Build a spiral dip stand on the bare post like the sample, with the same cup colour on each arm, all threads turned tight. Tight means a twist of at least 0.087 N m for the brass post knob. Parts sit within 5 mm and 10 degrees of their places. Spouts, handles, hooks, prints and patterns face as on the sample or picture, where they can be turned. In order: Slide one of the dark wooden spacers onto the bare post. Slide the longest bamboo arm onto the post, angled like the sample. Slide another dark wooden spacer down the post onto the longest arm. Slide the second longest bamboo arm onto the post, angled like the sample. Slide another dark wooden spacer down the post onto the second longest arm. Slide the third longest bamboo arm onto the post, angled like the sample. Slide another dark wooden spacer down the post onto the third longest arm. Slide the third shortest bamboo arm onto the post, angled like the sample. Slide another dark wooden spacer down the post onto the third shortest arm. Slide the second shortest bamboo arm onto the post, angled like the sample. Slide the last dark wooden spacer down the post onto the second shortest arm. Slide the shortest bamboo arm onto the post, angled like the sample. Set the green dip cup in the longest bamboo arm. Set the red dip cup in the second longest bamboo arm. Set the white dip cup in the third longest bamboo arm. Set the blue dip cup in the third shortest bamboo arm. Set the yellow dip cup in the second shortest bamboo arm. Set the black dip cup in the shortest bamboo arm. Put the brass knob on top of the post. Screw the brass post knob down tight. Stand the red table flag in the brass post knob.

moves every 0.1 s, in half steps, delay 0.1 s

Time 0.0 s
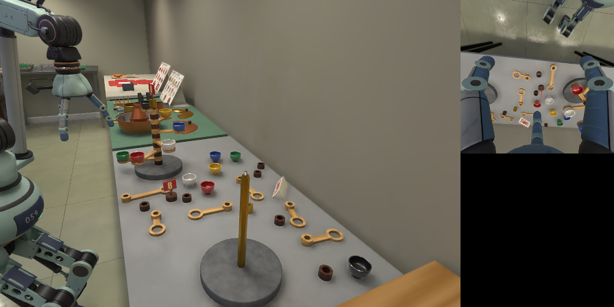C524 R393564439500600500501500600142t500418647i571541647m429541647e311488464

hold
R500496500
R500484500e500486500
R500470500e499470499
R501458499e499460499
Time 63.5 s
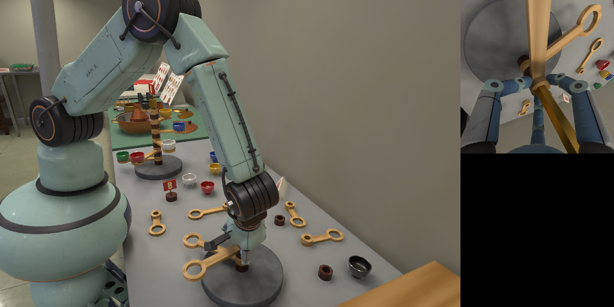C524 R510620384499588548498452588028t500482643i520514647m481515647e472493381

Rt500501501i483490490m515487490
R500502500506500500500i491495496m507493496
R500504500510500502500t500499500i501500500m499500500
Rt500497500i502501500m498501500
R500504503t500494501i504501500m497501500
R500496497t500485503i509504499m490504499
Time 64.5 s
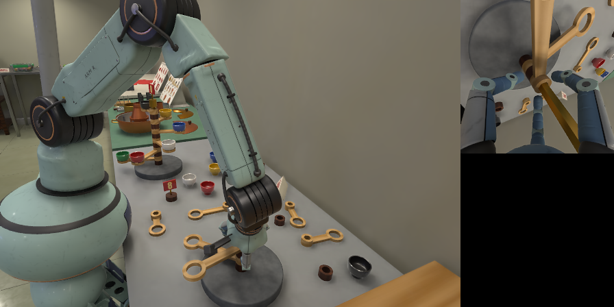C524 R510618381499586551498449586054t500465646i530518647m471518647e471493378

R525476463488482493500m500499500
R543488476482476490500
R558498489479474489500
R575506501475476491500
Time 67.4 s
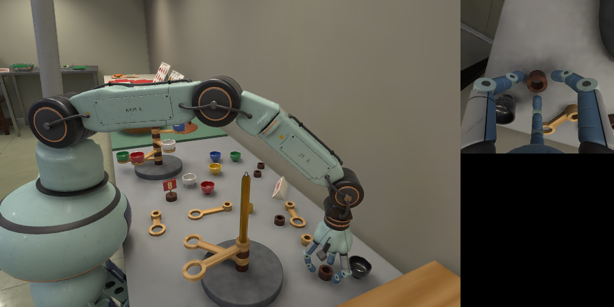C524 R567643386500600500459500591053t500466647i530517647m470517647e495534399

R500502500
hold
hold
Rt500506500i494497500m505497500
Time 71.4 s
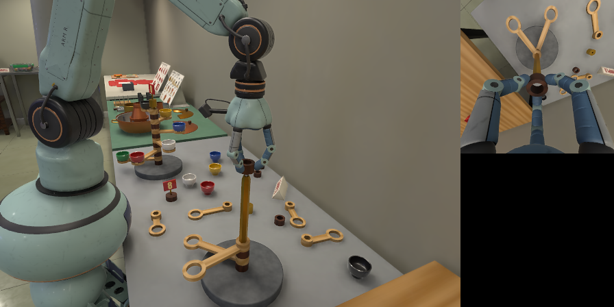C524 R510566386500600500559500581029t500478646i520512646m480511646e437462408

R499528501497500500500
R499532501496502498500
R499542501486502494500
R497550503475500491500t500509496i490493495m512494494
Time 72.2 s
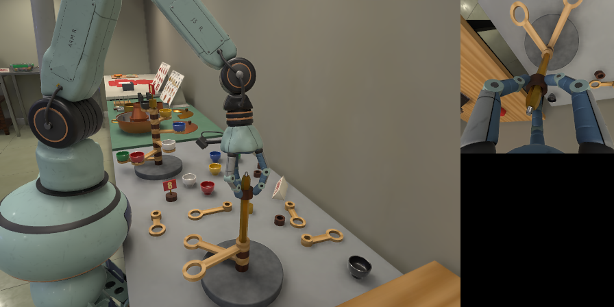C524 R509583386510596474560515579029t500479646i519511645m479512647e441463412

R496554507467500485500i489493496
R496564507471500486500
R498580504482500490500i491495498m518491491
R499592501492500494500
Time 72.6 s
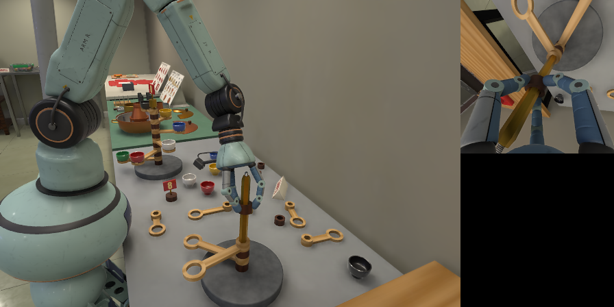C524 R509595387520587455561525575028t500478646i517509643m477512647e448467416

R500590500i492498500
R500580500
R500558500
R500538500
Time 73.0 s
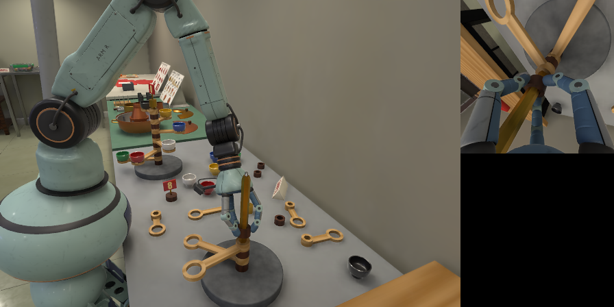C524 R509612387520586453561526575029t500478646i517509643m478512647e463477418

R500520500t499512495i492500500m518490491
R500510500499502499500
hold
Rt499512495i494501501m519490490
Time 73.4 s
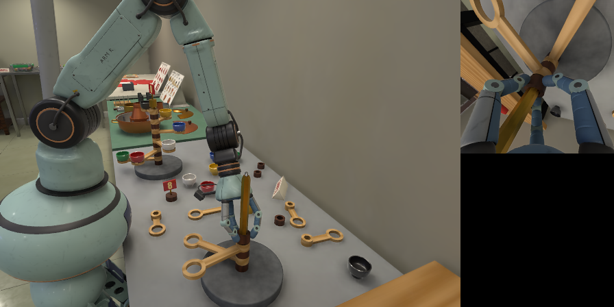C524 R509615387520586454562526574028t500478646i516509643m477512648e466480418

hold
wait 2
R500500500500500500500
Rt499512494m519489489
hold
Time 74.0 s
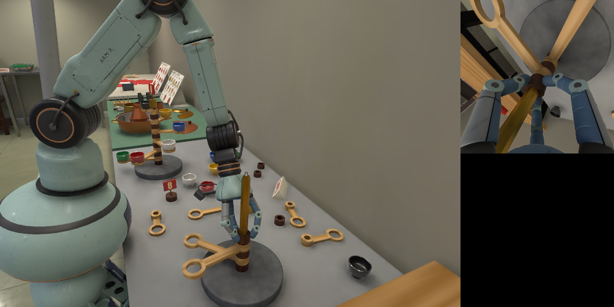C524 R509615387520587454561525575029t500478646i517509643m477512648e466480418

hold
R500500500500500500500t499511495i494500500m520489489
hold
hold
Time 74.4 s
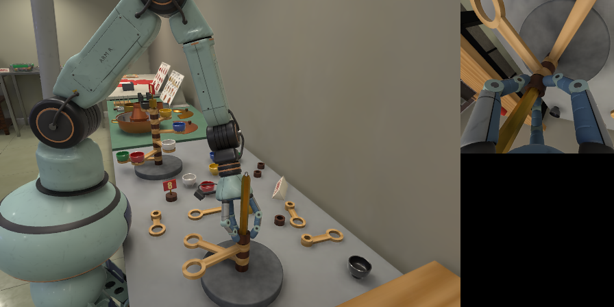C524 R509615387519587455561525575029t500478646i517509644m477512648e466479417

hold
hold
R500502500496502496500t499506498i497500500m510494495
R500504500495504494500t500501500i499500500m501500500
Rt500498500i502501501m498501500
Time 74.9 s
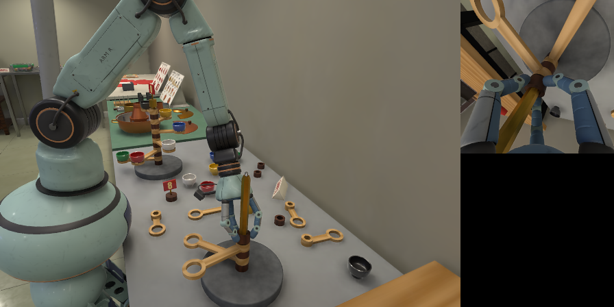C524 R509615387520587454561525575029t500478646i517509643m476512648e466479417

R501502501496500498500t500496500i504502501m497502500
R497494508t500489500i512507503m493505499
R492482521t500489500i516510504
R486466535501502499500t500493500m497503499
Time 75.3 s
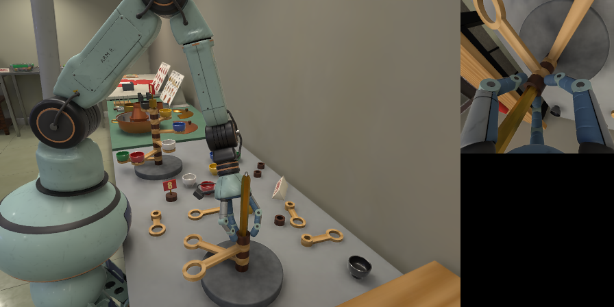C524 R508614389521586453562526574043t500470647i522512644m471516648e466480419

R480462549504506499500i505503501
R482472566516524493500m501500499
R488488577527544488500
R493502583532558484500
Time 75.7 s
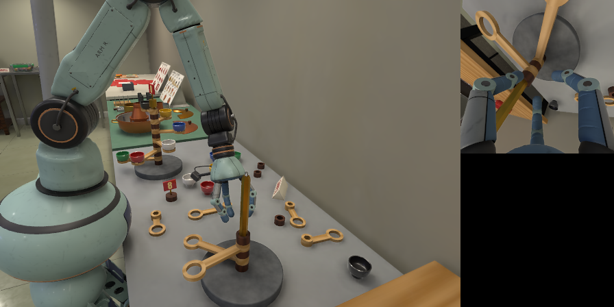C524 R504608401519588457571518568054t500466647i531518646m470517647e458474423

R496512586534564484500
R497520588534568487500
R499522589533570488500
R498526592530570491500
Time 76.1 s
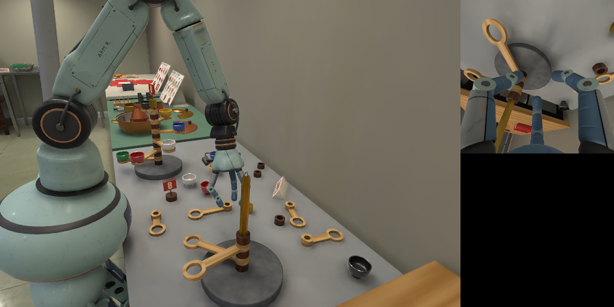C524 R503610417513595470594499534053t500466647i530518646m470517646e457474427

R498528595530570494500
R498532600528570495500
R498536603526568498500
R497542602523566501500
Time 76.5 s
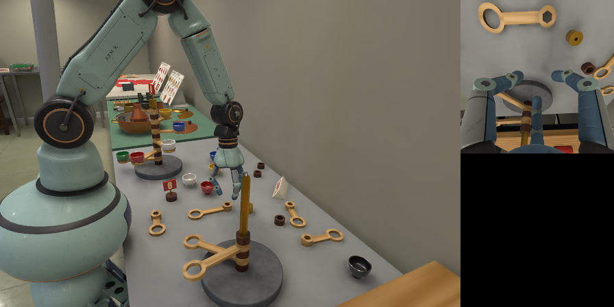C524 R502617441506599487597491476053t500466647i530518646m470517646e460478433

R498544595521558502500
R499550575517544503500
R500552550511530503500
R499542525507516502500
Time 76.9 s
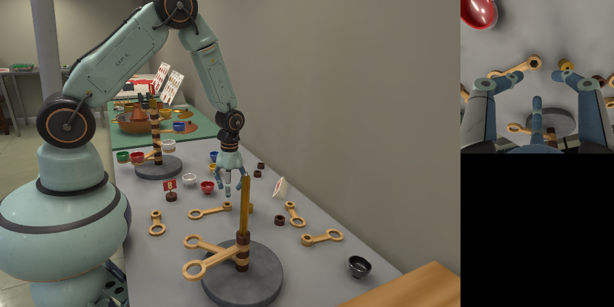C524 R502626459501600498581498441053t500466647i530518646m470517646e465486442

R500530508503506500500
R500514500501502499500
hold
R500500500
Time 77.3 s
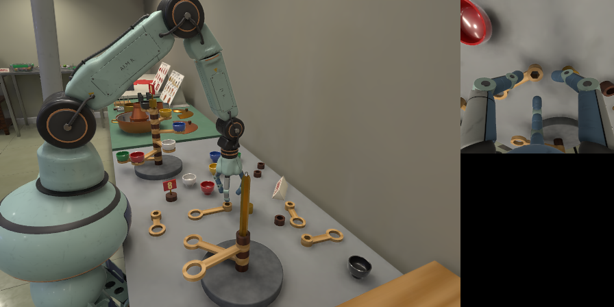C524 R502632461501600500578499437053t500466647i530518646m470517646e469491444

hold
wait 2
R497512497
R494524497
R494536497500498500500
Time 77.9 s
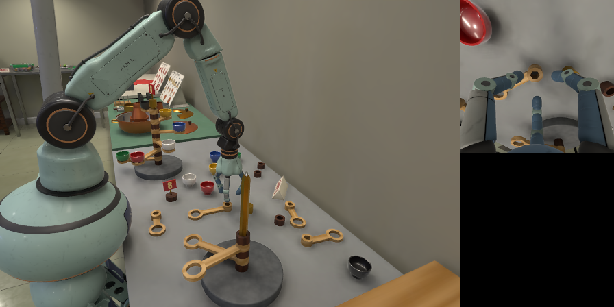C524 R501632461501600500578499437053t500466647i530518646m470517646e469491445

R494540497
R497536497
R499528499
R500520500
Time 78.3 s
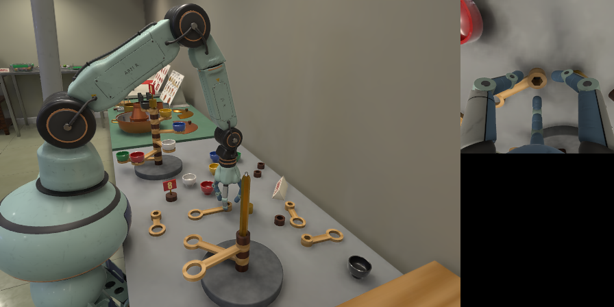C524 R500640461500600500578499438053t500466647i530518646m470517646e473497446

R500514500
R500508500
hold
hold
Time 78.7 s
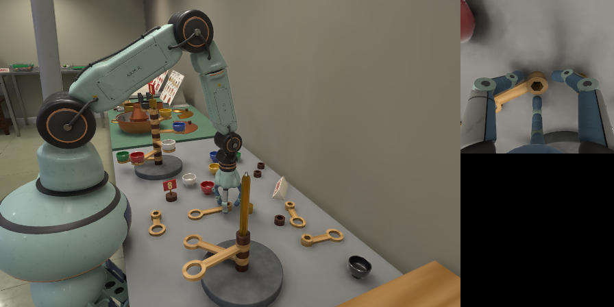C524 R500644461501600500578499438053t500466647i530518646m470517646e474499447

Rt500506500i495497500m505497500
R500500500501502501500t500512500i490494500m510494500
Rt500512500i490494500m510494500
Rt500505500i490494500m510495500
Rt500505500i496498500m504498500
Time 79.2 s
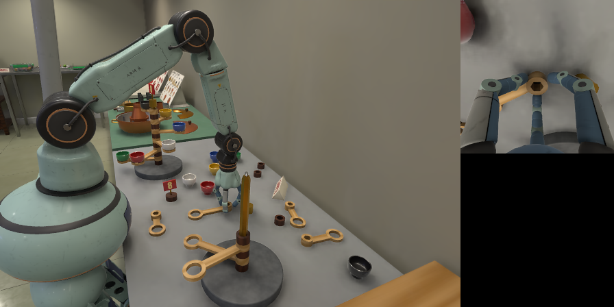C524 R501644461500600500578500437035t500476647i523513647m477513647e474499447

R499498501500498500500t500501500i499500500m501500500
R500484500t500506498i494497497m505497497
R500464497500498500500t500510495i488493494m512493494
R502436484500494500500t500513494i484490492m515491492
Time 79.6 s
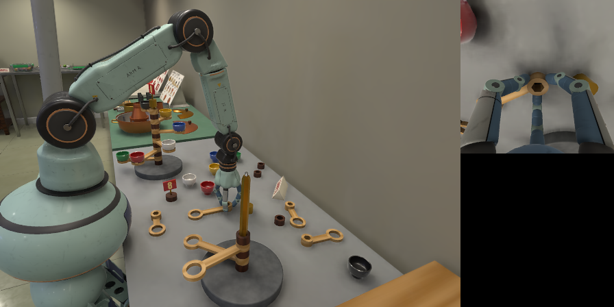C524 R500642461500600500578500438030t500478647i520512647m480511647e474498447

R504414472500488500500t500512495i485491493
R504404458500484500500t500511495
R507402446499480501500i486491493
R508406441499480501500
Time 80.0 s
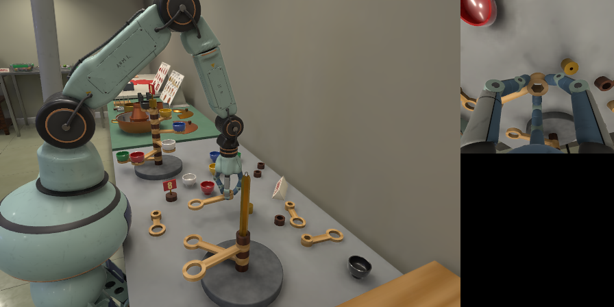C524 R501625455501600501583500444027t500479646i519511646m481511646e466485439

R508408438499480501500
R509410437500478500500
R508412435499478501500
R508410435499478501500
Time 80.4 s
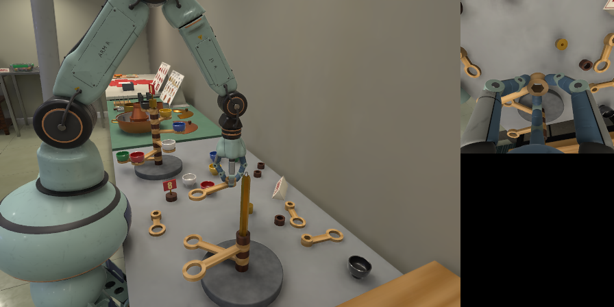C524 R503605442501600501591500458027t500479646i519511646m481511646e454472428

R509410434499478501500
R509412434499478501500
R508414432499476501500
R509414431499474499500
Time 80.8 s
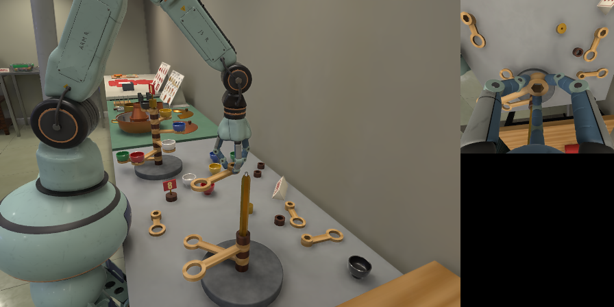C524 R504586427500600501596500473027t500479646i519511646m481511646e442464420

R511416430497474500500
R512418428497470500500
R514422424497464500500
R520434419499452501500
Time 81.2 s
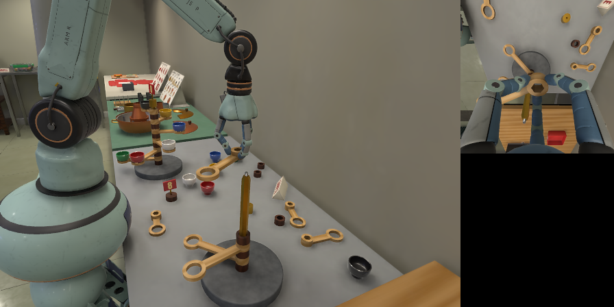C524 R506568412500600500600500494027t500479646i519511646m481511646e432460415

R527450415499442501500
R531478422497440500500
R530502433499444499500
R523512454500458500500
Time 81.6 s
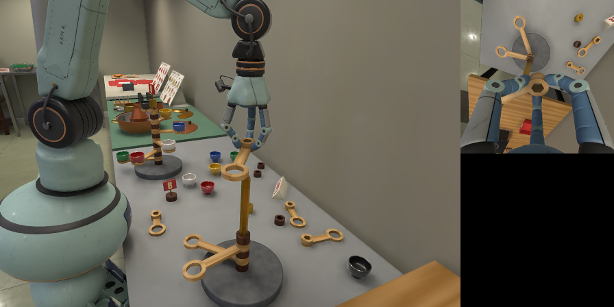C524 R511557395500600500594500533027t500479646i519511646m481511646e433460411

R514510474500474500500
R506506489500488500500t500509496i488492494m512494494
Rt500507497i491493496m510495496
R500500500499500499500
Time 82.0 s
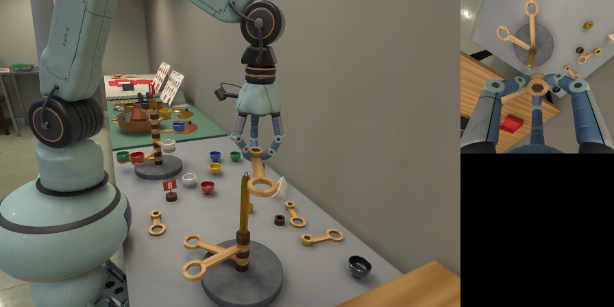C524 R515559388500600501585500553027t500479646i519511646m481511646e438462408

Rt500508497
hold
hold
R489508497499500501500
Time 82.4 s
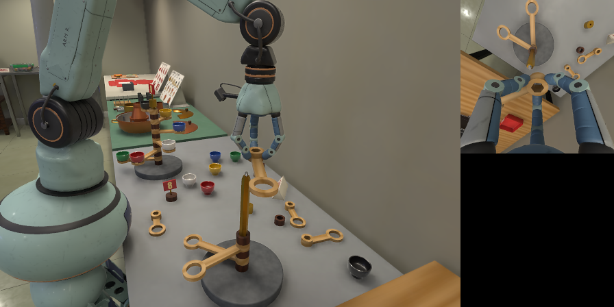C524 R515559388500600501585499553028t500479646i520511646m481511646e438462409

R478520494497498503500
R476530492494498503500
R479538492
R489536497499500501500
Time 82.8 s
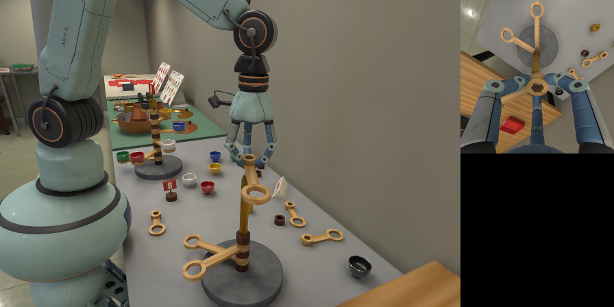C524 R511564386499600498584502554028t500479646i520511646m481511646e437462409

R496530498499500501500
R500526500
R500528500501500499500i490495496
R499538499507500490500
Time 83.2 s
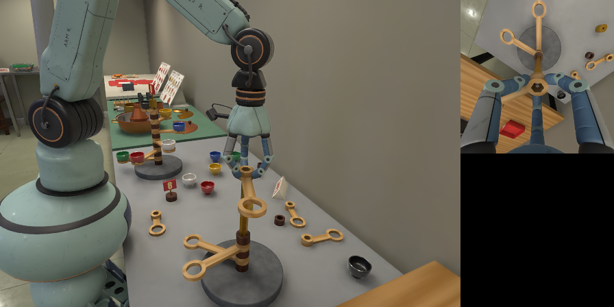C524 R510570386498600497584503554028t500479646i520511646m481511646e439463408

R496548498513500482500i489494495
R494548497518500475500t500510496i488493494m512493495
R494542497519500471500t500511495i486492493m514492493
R494540497521500467500i485491493m515491493
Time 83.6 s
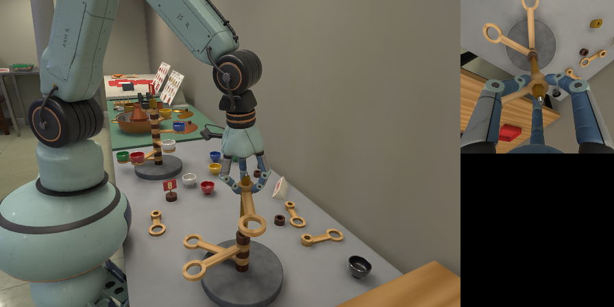C524 R510580386512599508583485553028t500480646i519511646m481511646e440463406

R494542497521500467500m515491492
R494546497522500468500t500509497i485490492m515490492
R496550496521500470500
R497562497515500475500t500506499i484488491
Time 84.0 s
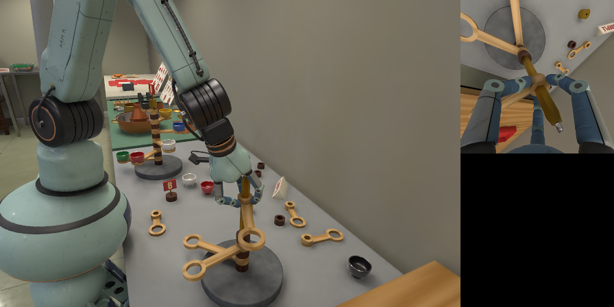C524 R509589385534591522577460549027t500482644i520514647m480514647e441464401

R497576497510500482500
R500578497506500489500
R500572497t500503501i484487491
R501552499t500501501i486488491m514488491
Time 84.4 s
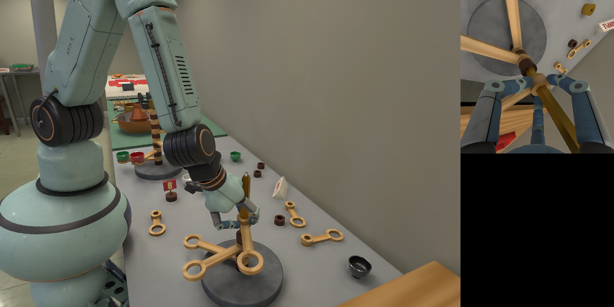C524 R508604385542586528572449547028t500484643i520515648m480514648e451471392

R501532499t500502501i485488491m515488491
R501516499i483487490m517486490
Rm517487490
Rt500501502m516487490
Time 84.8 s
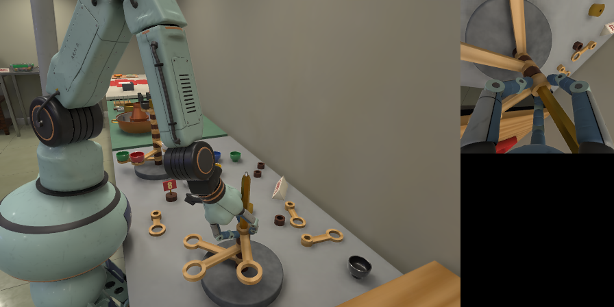C524 R508610385542586528572449547028t500484643i520515648m480515648e457475389

hold
R500500500500500500500
hold
hold
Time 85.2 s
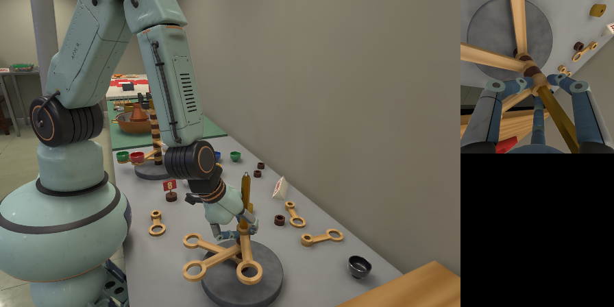C524 R508610385541587527573451547028t500484643i520515648m480515648e457475390

hold
R500500500500500500500
Ri482487489m517486490
hold
